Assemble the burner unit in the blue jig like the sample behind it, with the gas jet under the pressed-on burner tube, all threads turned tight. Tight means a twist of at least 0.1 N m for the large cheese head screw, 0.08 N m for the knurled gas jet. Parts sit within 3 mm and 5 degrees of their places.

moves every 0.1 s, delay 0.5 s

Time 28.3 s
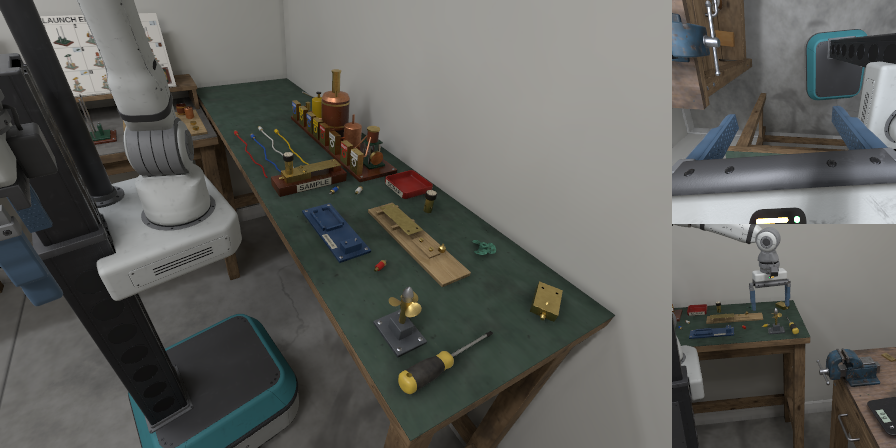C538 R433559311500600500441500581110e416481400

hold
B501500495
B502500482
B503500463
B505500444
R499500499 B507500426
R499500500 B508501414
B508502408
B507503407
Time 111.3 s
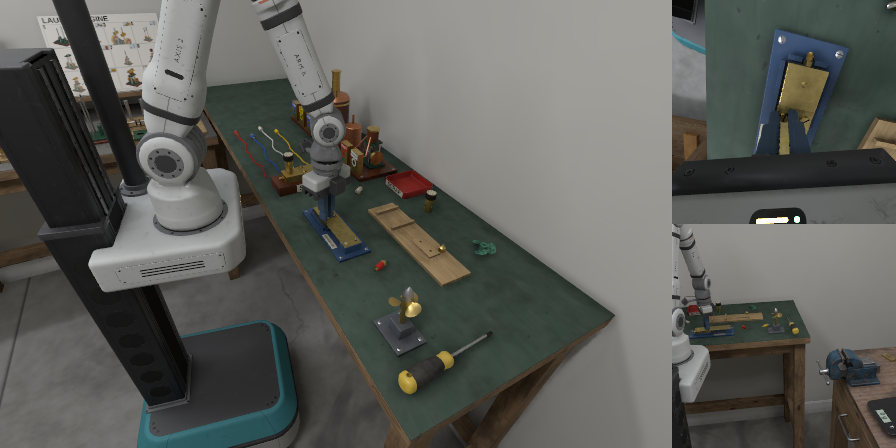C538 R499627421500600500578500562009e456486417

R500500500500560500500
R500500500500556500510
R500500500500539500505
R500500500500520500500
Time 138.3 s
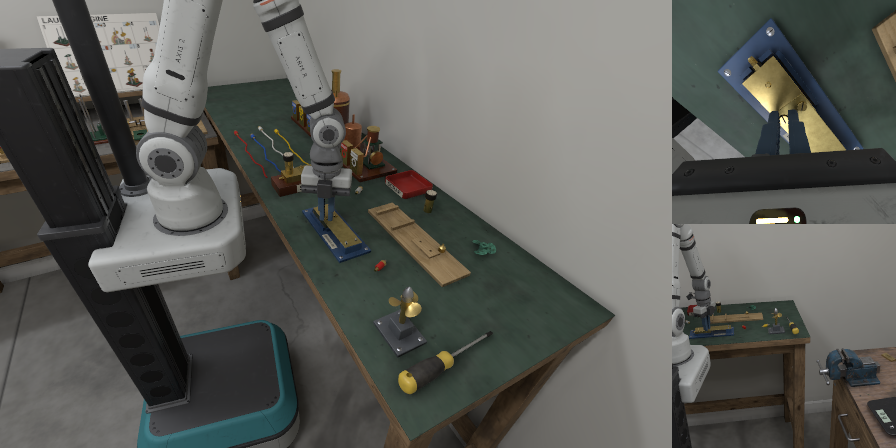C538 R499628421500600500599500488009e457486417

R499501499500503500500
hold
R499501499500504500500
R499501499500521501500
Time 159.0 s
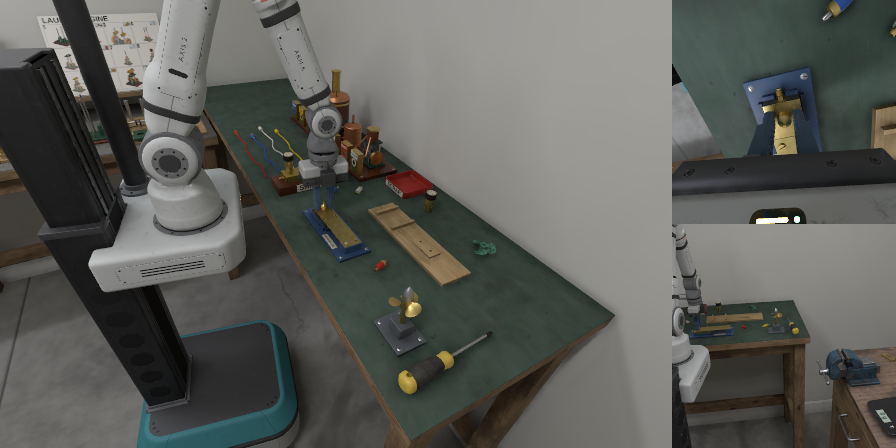C538 R497627432500600500591500542021e455486422

R500500500499440500500
R500500500500439500500
R500500500500439500500
R500500500500440500500
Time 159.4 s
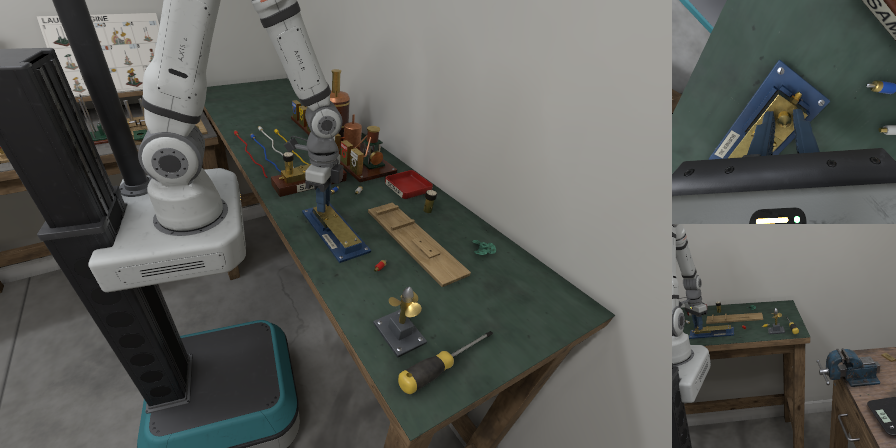C538 R497627432500600500524499597021e455486422

R500500500500440500500
R500500500500440500500
R500500500500440500500
R500500500500440500500
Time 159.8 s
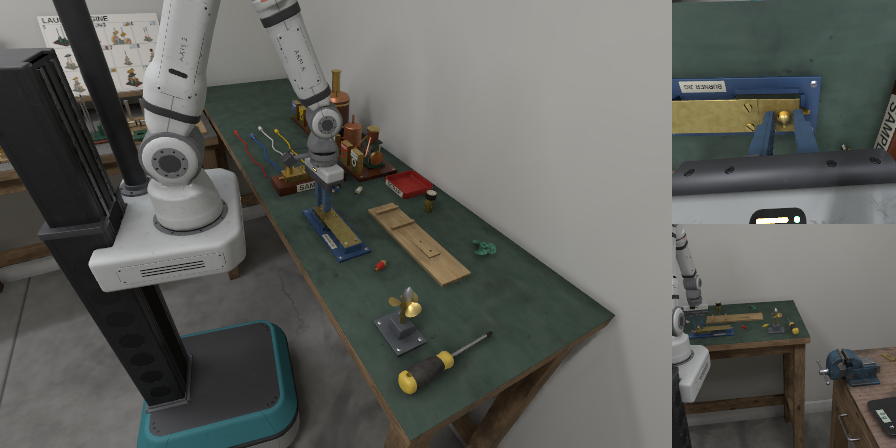C538 R497627432500600500439500579021e455486422

R500500500500440500500
R500500500500440500500
R500499500500440499500
R500499500500440499500
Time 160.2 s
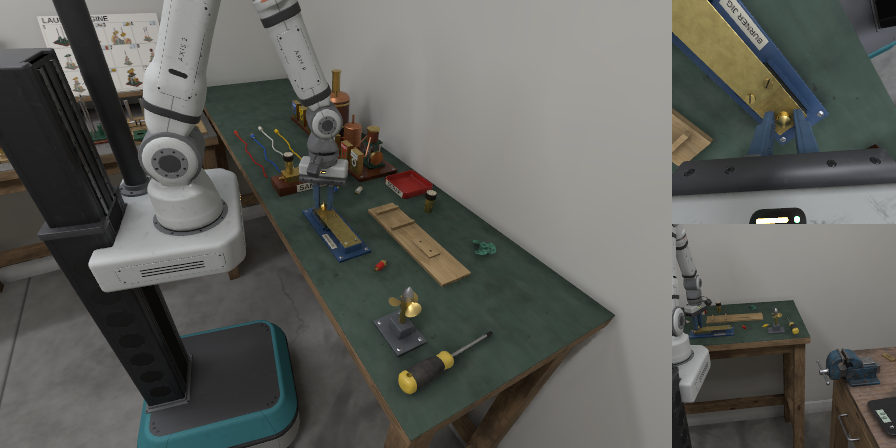C538 R497627432500600500400500503021e455486422

R500500500500443500479
R500500500500460500500
R500500500500480500500
R499500500500493500500
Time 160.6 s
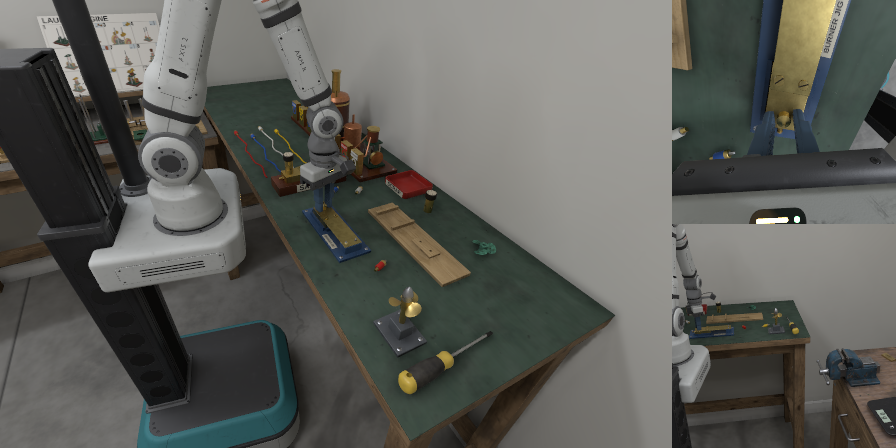C538 R497627432500600500435500424021e456486422

hold
hold
hold
hold
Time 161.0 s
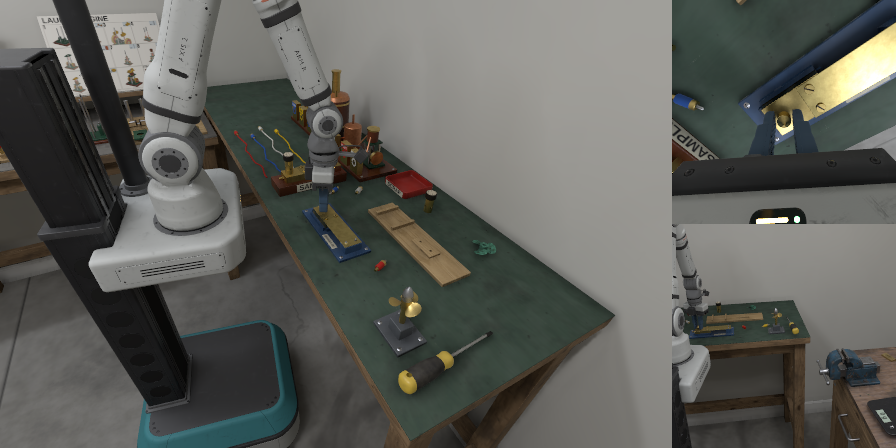C538 R497627432500600500498500400015e455486422

R500500500500525500500
R500500500500550500500
R500500500500559500500
R500500500500560500500
R500500500500560500500
R500500500500560500500
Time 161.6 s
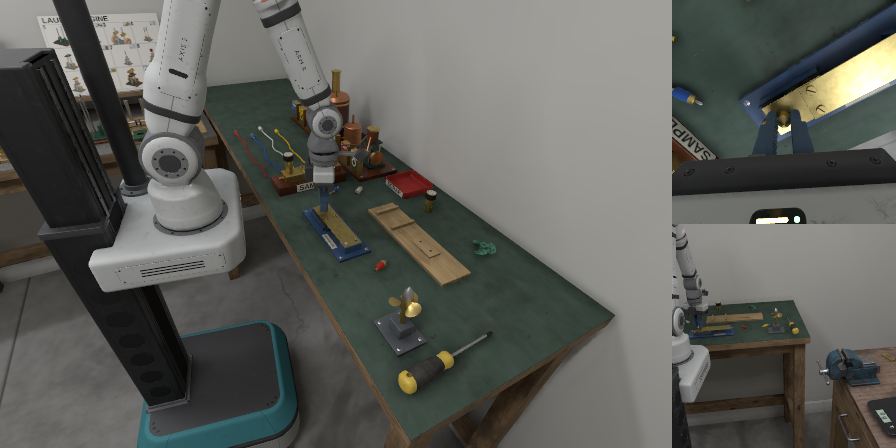C538 R497627432500600500502500400014e455486422

R500500500500560500500
R500500500500560500500
R500500500500560500500
R500500500500560500500
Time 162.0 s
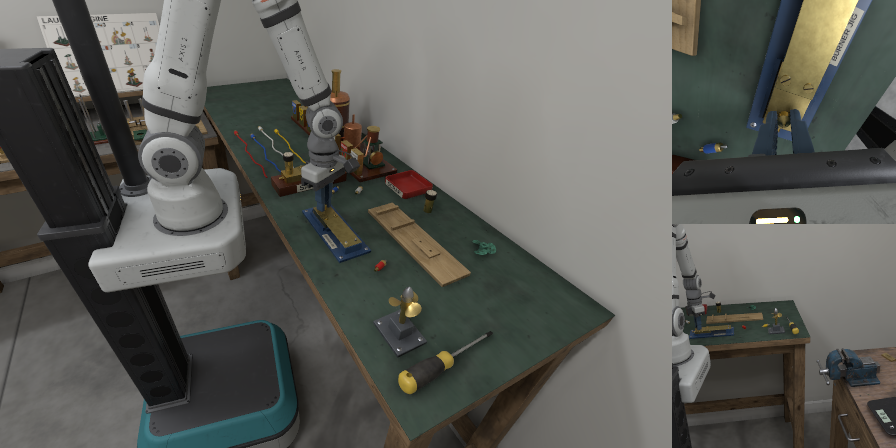C538 R497627432500600500429500429014e455486422

R500500500500560500500
R500500500500561500500
R500500500501561500500
R500500500501560500500
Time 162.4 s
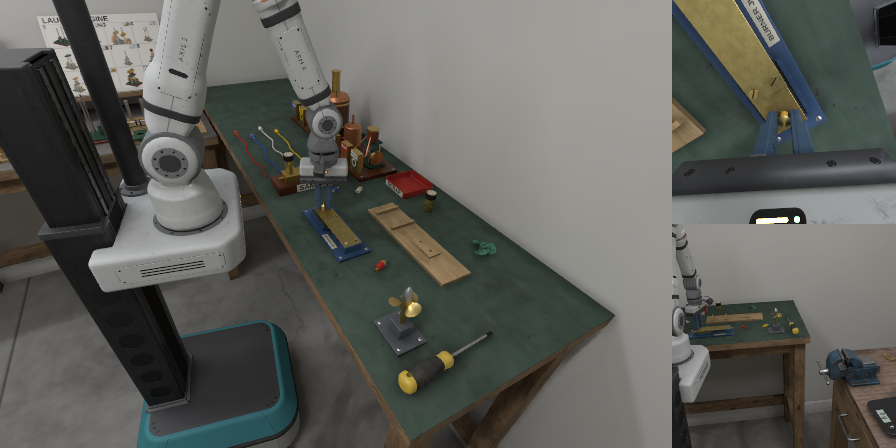C538 R497627432500600500401500510014e455486422

R500500500500560500500
R500500500500560500500
R500500500500560500500
R500500500500560500500
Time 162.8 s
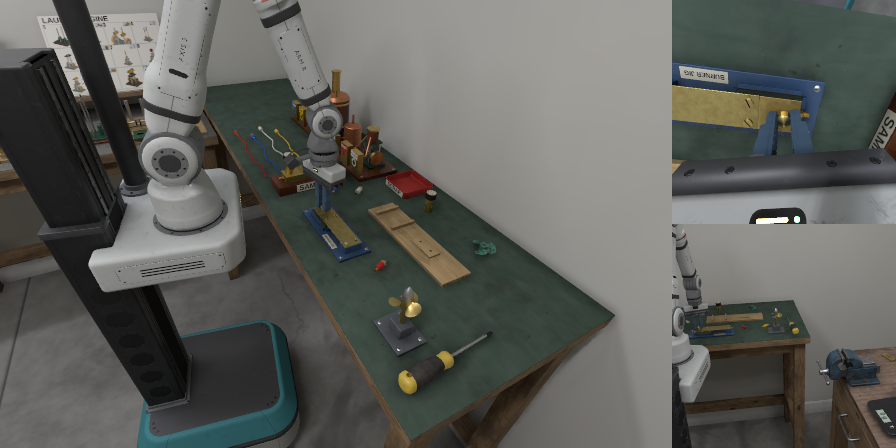C538 R497627432500600500446500584014e456486422

R500500500500560500500
R500500500500560500500
R500500500500560500500
R500500500500561500500
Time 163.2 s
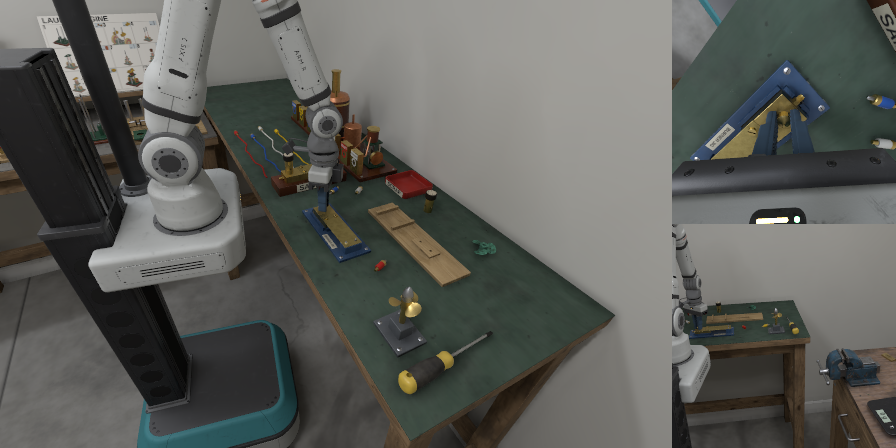C538 R497627432500600500531500595014e456486422

R500500500500561500500
R500500500500560500500
R500500500500560500500
R500500500500557500510
